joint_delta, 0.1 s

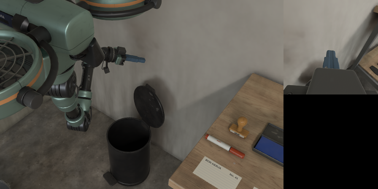R joints -115 11 1 118 -58 -86 45, 74 476 814, 62 69 -38, 75 -66 0, 0. Torso joints 410. Camera 696 -488 1720, -39 60 -70, 84 55 1

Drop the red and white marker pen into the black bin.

R506506504518504485481515
